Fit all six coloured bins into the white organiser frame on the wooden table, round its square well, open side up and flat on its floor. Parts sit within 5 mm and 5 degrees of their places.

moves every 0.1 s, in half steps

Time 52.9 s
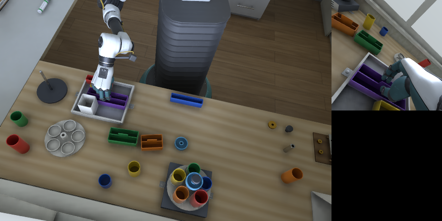C563 R457733384497600491478490403013t515533624i524561626m506561625r490541561l479539557e453701491

R502464501r500500502l500500502
R504456499r500500502l500500502
R502462499r500500502
R502478501r500500502
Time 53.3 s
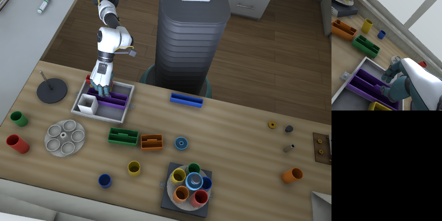C563 R457726383497600491478490403013t515533624i524561626m506561625r490541564l478539560e448697489

Rr500500502
hold
Rr500499501
R506496491501500496500t500498500i500502499m500502500
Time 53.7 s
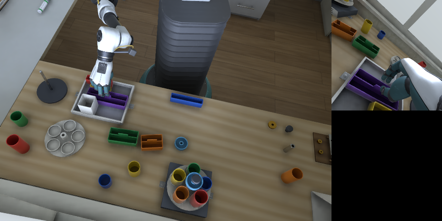C563 R457726383498600491478490403013t515533624i524561626m506561625r490540566l478539560e447696490

R512494476500500492500
R519492453500498485500m500501500
R528492427499498479500
R537492406500496475500
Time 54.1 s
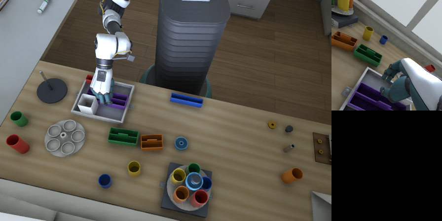C563 R462725371511599491478494403017t515531624i524563625m506563625r490540566l478539560e455702479

R543492400499496479500
R544492398502496486500
R544492398503496495500
R544492406504494501500
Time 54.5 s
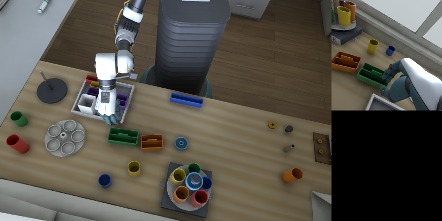C563 R471724349520598494482498402017t515531624i524563625m506563625r490540566l478539560e474705454

R540492420505496505500
R527498445505498505500
R513506473
R503510495499500502500
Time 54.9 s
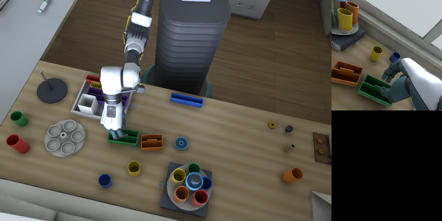C563 R476725339518598498484501401017t515531624i524563625m506563625r490540566l478539560e486701440

hold
hold
hold
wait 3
R501494504
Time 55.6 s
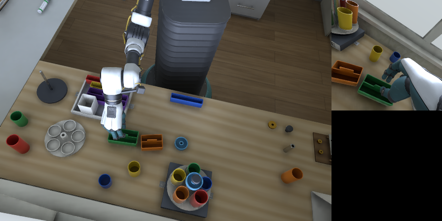C563 R476726339517598497484500401017t515531624i524563625m506563625r490540566l478539560e486701440

hold
hold
hold
R499510502
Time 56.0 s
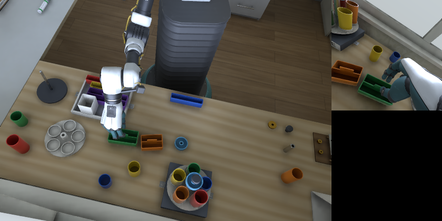C563 R476726340517598497484500401017t515531624i524563625m506563625r490540566l478539560e486701440

R498524501
R498532501499500502500
R499530502
R501526502
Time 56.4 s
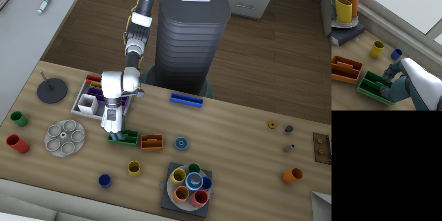C563 R475733339517599497484500401017t515531624i524563625m506563625r490540566l478539560e486702442

R503520503t500504500i500497500m500495500
R503510503
R501504502t500504500i500496500m500495500
Rt500504500i500496500m500495500
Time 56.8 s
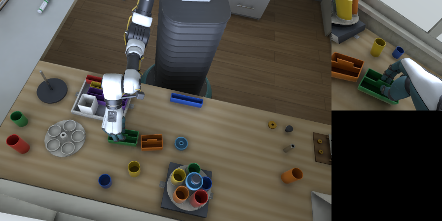C563 R475736340517599497484500401008t515535624i524559625m506557625r490540566l478539560e487703442

R502498501t500504500i500496500m500495500
Rt500504500i500496500m500495500
Rt500504500i500496500m500496499
R501494502t500499500i500496500m500499499
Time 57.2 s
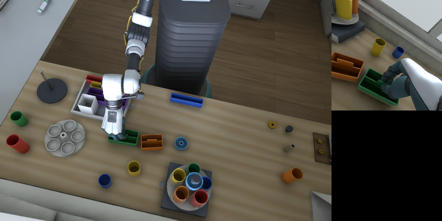C563 R475736339517599497484500401001t515538625i524554625m507553626r490540566l478539560e487703442

R501486502i500496500
R498474506t501506499i499499500m500497499
R492458521500502500500t501515495i498496498m499493497r500501498l501500498
R481446539t502522492i498493496m499490495r500500497l501500497
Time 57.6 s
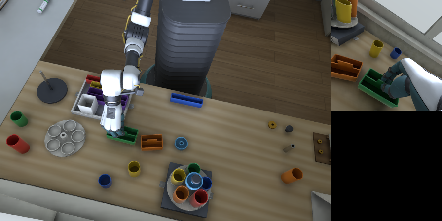C563 R474730342517599497483500401000t515539624i523554625m506552625r490540565l479539559e485703443

R470446558500504500500t502521491i498490495m499489494r500500497
R462456573500506500500r500500497l501500497
R458470582500506500500r500500497
R458478580500506500500r500500497l500500498
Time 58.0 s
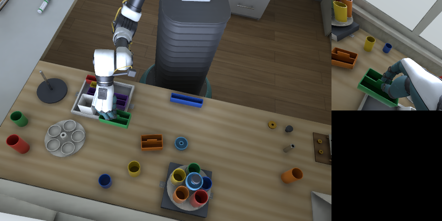C563 R465722357516599496479499402000t515540624i524553625m508552625r490540561l479539555e471705455

R465488569r500500497l500500498
R475494553500504500500
R488504530m497489494r500501498l500501498
R497510512
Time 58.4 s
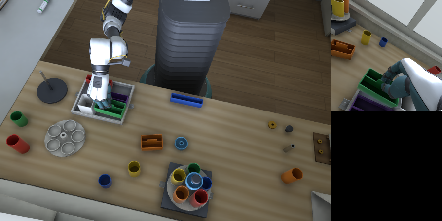C563 R461723366516599495476499403000t515540624i524553625m507552625r491540558l479540553e458702468

R499508502
Rt502520492r499501499l500501498
hold
hold
R497498503496492499500i498491497r500501499l500501500
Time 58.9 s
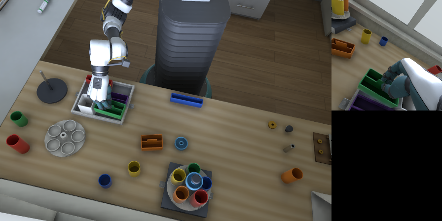C563 R460724366516599495476499403000t515540624i524553625m506552625r490541557l478541551e458702469

R490498506492486500500
R490500508494488500500
R495500505496492501500
R499508502
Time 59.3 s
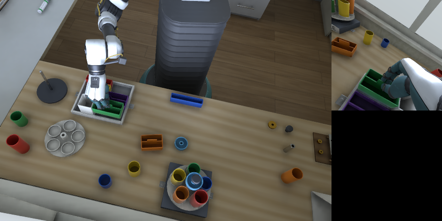C563 R458724367517598493484495401000t515540624i524553625m506552625r490542556l478542551e453699473

R502514501
R502516507
R501514511
R500510508
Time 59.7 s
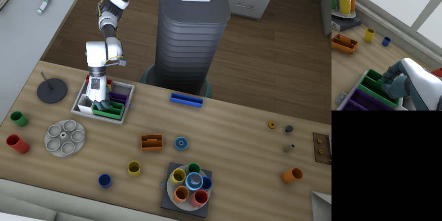C563 R458728368517598492485495401000t515540624i524553625m506552625r490542556l478542551e453700475

R501508504
R501510502
R502510501
R502512501
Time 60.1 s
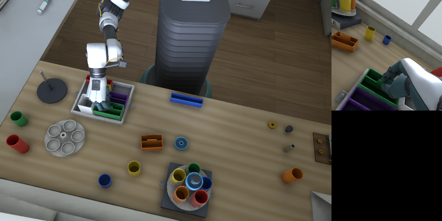C563 R458731368517598492485495401000t515540624i524553625m506552625r490542556l478542551e454701475

R502514499t501520492i498491496r500501499
R504514499
R502508499
R502502501
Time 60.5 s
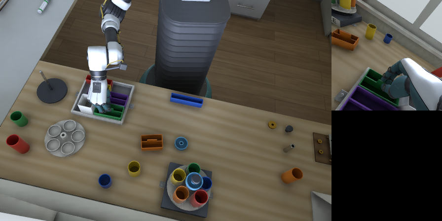C563 R458734368517598492485495401000t515540624i524552625m506552625r490543556l478542551e456703475

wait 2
R501498502t500510496i499496498m500494497
Rt501500500i500500501m500499500
R502498501t500498500i500502500m500502500
Rt500496500i500504500m500504500
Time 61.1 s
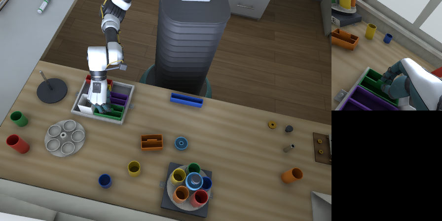C563 R458735368517598492485495401001t515537624i524554626m506553625r490543556l478542551e456703475

Rt500494500i500507500m500508500r500499502l500499501
Ri500506500m500507500r500497503l501498505
Rt500498500r500498506l500499503
Rr500499504l501498503
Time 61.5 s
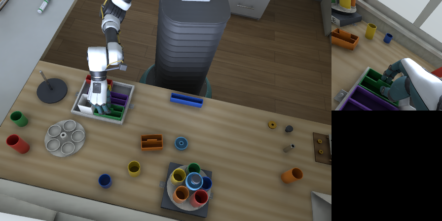C563 R458735368517598492485495401013t515532624i524560625m506561625r490541559l478540555e457703475

R501488502l501498503
R501476502r500500502
R502464501r500500502l500500502
R502454501r500500502
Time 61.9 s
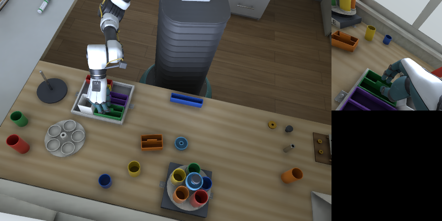C563 R458731368516598492485495401013t515533624i524561625m506561625r490540563l479538558e455701475

R502460501r500500502l500500501
Rr500500502l500500502
Rr500500502
R504496501
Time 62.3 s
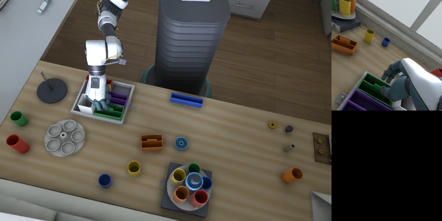C563 R458726368517598492485495401013t515533624i524561625m506561625r490540566l478539560e453699474

hold
R507496498499500498500t500498500i500502500m500502500
R515496490498498491500
R533494478498496483500
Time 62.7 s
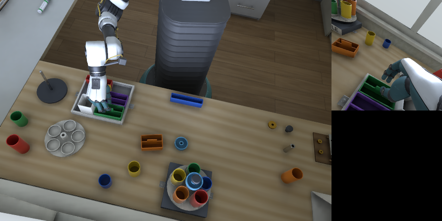C563 R460726366521597492485495401016t515531624i524562625m506563625r490540566l478539560e453700473

R551494462499494473500
R568494448499490467500
R578496440497488464500
R583496437498490468500
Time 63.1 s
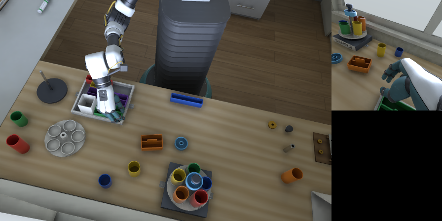C563 R476726355544589494492497400017t515531624i524562625m506563625r490540566l478539560e463703462

R585496436501490473500
R587494436501488480500
R590496435502488486500
R584496440502490492500
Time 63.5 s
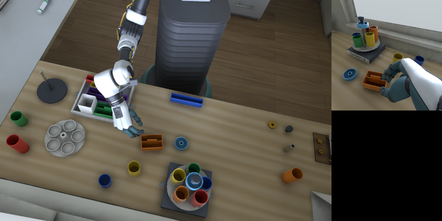C563 R495725341557582500500499400017t515531624i524562625m506563625r490540566l478539560e479702445

R576494448501490498500
R555498465500492500500
R527506484
R507510498
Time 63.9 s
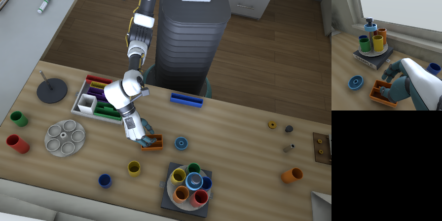C563 R505726334557582503505500400017t515531624i524562625m506563625r490540566l478539560e489699436

hold
hold
hold
R502508501
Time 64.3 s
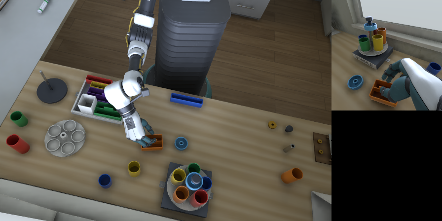C563 R505727334557582502504500400017t515531624i524562625m506563625r490540566l478539560e489699436

R500520500
R500530500
R499530502
R501526502
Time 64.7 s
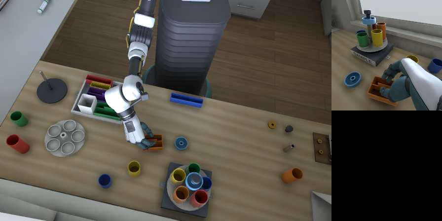C563 R504734334557582503504500400017t515531624i524562625m506563625r490540566l478539560e490699436

R501518502t500505500i500496500m500495500
R501510502
R501504502t500505500i500496500m500495500
Rt500505500i500496500m500495500
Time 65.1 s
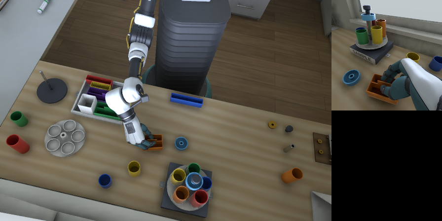C563 R504737334557582502504500400007t515536624i524558625m506558625r490540566l478539560e490699436

Rt500504500i500496500m500495500
Rt500505500i500495500m500495500
Rt500503500i500495500m501500500
Rt500501499i500498500m500499499
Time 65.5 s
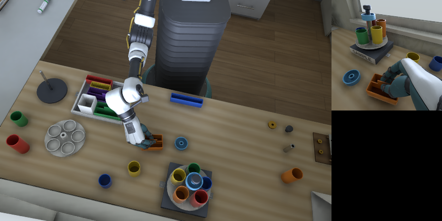C563 R504737334557582502504500400001t515538625i525554626m506555626r490540566l478539560e490699436

R499484502t501509496i499497498m500495497r500500499l501501499
R495470503t502517493i498494497m499491496r500500497l501500497
R477450508t503522491i497492496m499489495l501500497
R457438515i497491496m499490495r500500497l501500497
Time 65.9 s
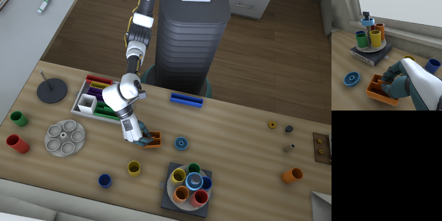C563 R501730335557582502504500400000t515541624i523554625m506553625r490540563l479539557e488699437

R436438522t502520492r500500497l501500497
R427446524r500500497
R439462521r500500497l500500498
R459476514
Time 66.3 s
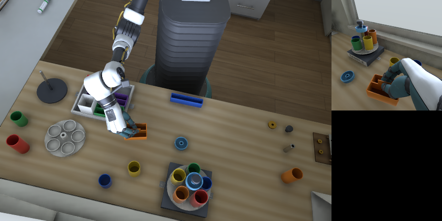C563 R487721339557582502504500400000t515541624i523554625m506553625r491540560l479539554e476696439

R484488506r500501497l500501498
hold
hold
Rr499501499l500501499
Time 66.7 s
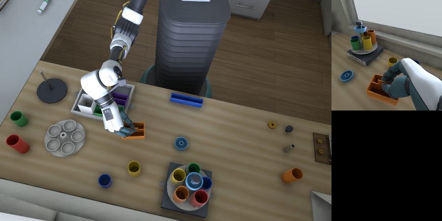C563 R486720339557582502504500400000t515541624i523554625m506553625r491541557l479540552e474696439

R501496502 B499500500
B493503500
Rt502519492r500501499l500501499 B482509500
B470516500
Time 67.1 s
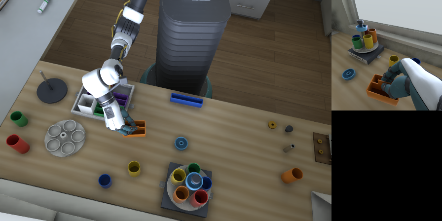C563 R487721343558582503504500400000t515541624i523554625m506553625r490542556l478541551e476696443

B459522500
B451526500
B447527500
R500498500 B446527500
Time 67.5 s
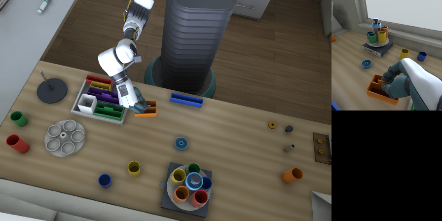C563 R498719367557582502504500400000t515541624i523554625m506553625r490542556l478542551e485696464

B449526500
B455523500
B464519500
B476513500
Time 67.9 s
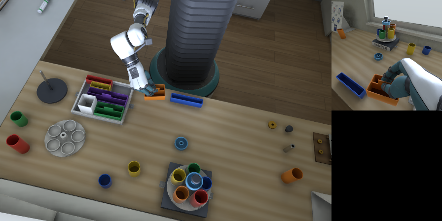C563 R506719386557582502504499400000t515541624i523554625m506553625r490542556l478542551e494695483

B488506500
hold
hold
hold
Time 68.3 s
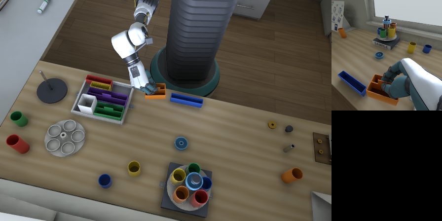C563 R506720386557582503504500400000t515541624i523554625m506553625r490542556l478542551e495695486

hold
hold
hold
hold
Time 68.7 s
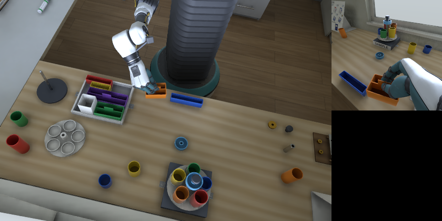C563 R507720387557582502504500400000t515541624i523554625m506553625r490542556l478542551e495696487

hold
hold
hold
R490496508498502499500
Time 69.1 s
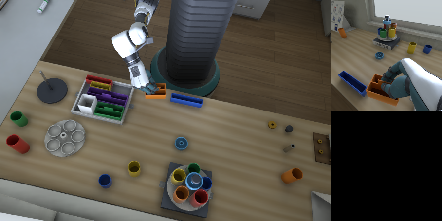C563 R507720386557582502504500400000t515541624i523554625m506553625r490542556l478542551e495696487

R474496514498506499500
R447496521498512501500
R427496526496516501500
R413498531494518500500t501519493r500501500
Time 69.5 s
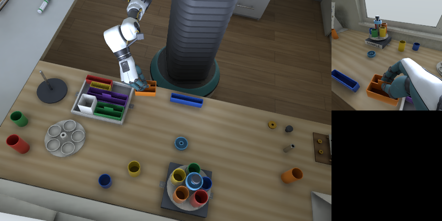C563 R494720390557582495495497400000t515541624i523554625m506553625r490542556l478542551e487696493

R411498532492518500500
R411500532494518500500
R413504533494518500500
R429504527496516501500
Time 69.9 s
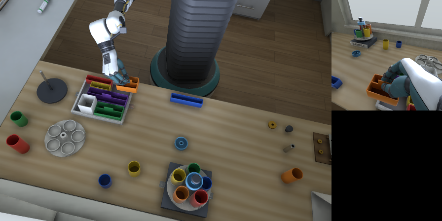C563 R474721396555582483482492402000t514541624i523554625m506553625r490543556l478542551e474692505

R447506521496512501500
R472510511498506501500
R493514504
R502510501
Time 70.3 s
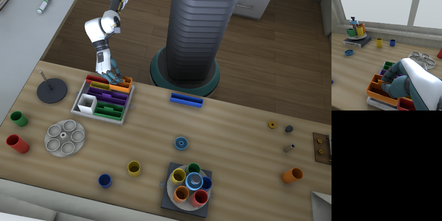C563 R469724398554582480478491403000t514541624i523554625m506553625r490543556l478542551e470691509

hold
hold
hold
R503498505
R505502505
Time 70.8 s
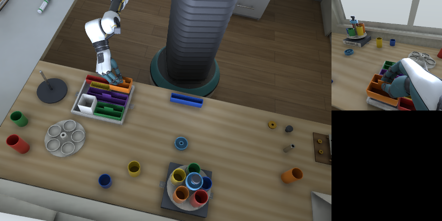C563 R469725398554582480478491403000t514541624i523554625m506553625r490543556l478542551e471691509

R505510503t501519492i499492497
R502514501
R495514497
R491512494
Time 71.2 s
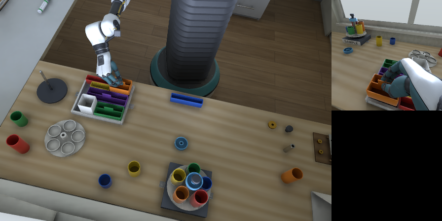C563 R468729397554582480478491403000t514541624i524554625m506553625r490543556l478542551e472692508

R493510496
R498508499
R501508502
R503508503
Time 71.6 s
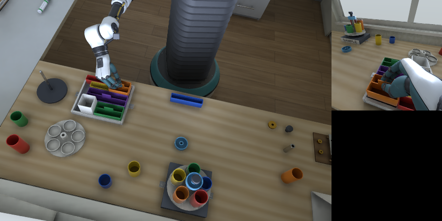C563 R467731397554582480478491403000t514541624i524554625m506553625r490543556l478542551e473692506

R503512503
R505514503
R505512503
R503506505
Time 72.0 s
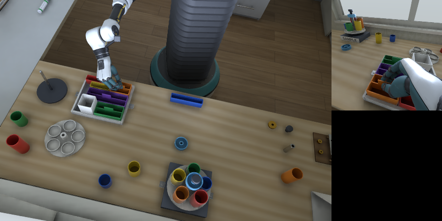C563 R468735397554582480478491403000t514541624i524554625m506553625r490543556l478542551e474694506

R501502502
R501500502
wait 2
Rt501514494i499494497m499492496
Rt500505498i500498499m500497498
Rt500499500i500501500m500501500
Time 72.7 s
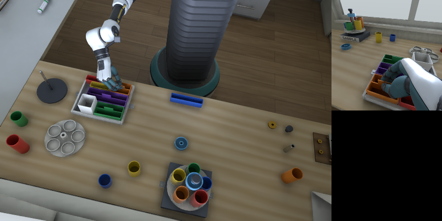C563 R468736397554582480478491403000t514540624i524554625m506554625r490543556l478542551e474694506

Rt500497500i500503500m500503500
Rt500495500i500505500m500505500
Rt500493500i500506500m500507500r500498503l500498504
Rt500495500i500504500m500504500r500497504l500499503
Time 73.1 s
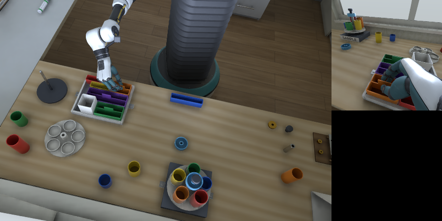C563 R468736397554582480478491403009t514535624i524559625m506559625r490542557l478541552e474694506

Ri500501500r500498507l501498506
R503494503
R503482503r500500504l500500503
R501468502m501500500l500500502
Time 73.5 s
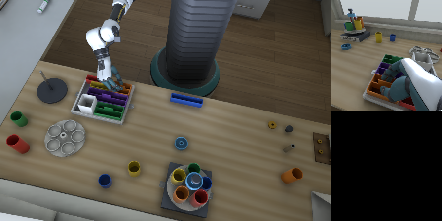C563 R468735397554582480478491403013t515533624i524561625m506561625r490540564l479539558e474694506

R501456502r500500502l500500502
R501454502
R502468501
hold
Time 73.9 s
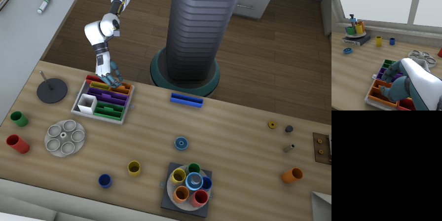C563 R468727397554582480478491403013t515533624i524561625m507561625r490540566l479539559e472692507

hold
hold
R515490500i500501500m500501500
R532486496
